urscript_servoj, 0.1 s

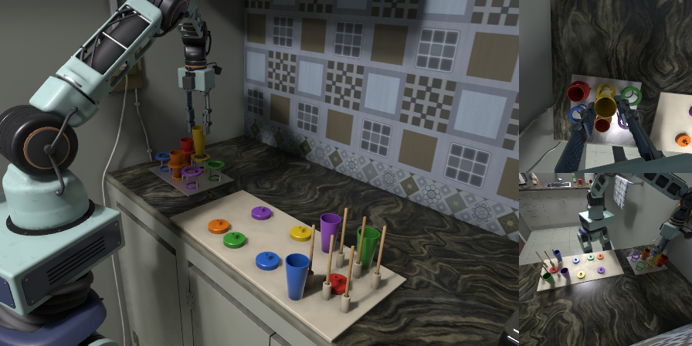R joints 17 49 44 74 -34 70 28, 620 85 158, 0 0 -100, 1 -100 0, 43. Torso joints 390. Base. Camera -378 -642 560, 81 41 -42, 46 -89 2
servoj([0.2890, 0.8570, 0.7626, 1.2879, -0.5867, 1.2193, 0.4852])
rq_move(176)
set_torso([0.390])
set_base([0.000, 0.000, 0.0000])

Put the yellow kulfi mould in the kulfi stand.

servoj([0.2972, 0.8895, 0.7681, 1.3110, -0.6190, 1.1815, 0.5045])
rq_move(183)
